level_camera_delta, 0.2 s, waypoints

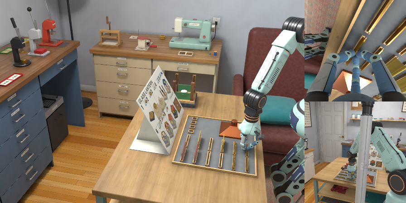R 434 894 1206, 0 100 0, -97 0 25, 3, tips 0 -10 147, 6 7 147, -7 7 146. Base. Camera 1780, 0 48 88, 100 0 0

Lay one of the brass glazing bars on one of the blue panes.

R500501500499500499497t500514492i485488489m514488490 B501500500
